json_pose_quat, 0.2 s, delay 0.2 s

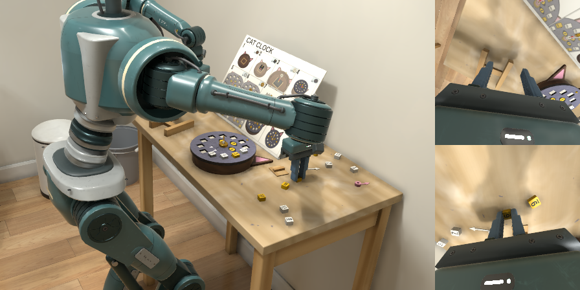R 458 -247 799, 1 0 -100, -100 3 -1, 17. L 367 214 878, -1 0 -100, 42 -91 0, 60. Base. Camera -382 -1105 1519, 48 74 -47, 85 -53 4
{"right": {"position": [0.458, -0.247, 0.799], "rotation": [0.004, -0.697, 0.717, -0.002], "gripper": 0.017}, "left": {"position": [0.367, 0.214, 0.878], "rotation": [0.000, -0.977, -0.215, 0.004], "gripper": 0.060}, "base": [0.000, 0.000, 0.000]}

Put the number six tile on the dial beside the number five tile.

{"right": {"position": [0.452, -0.240, 0.823], "gripper": 0.010}}
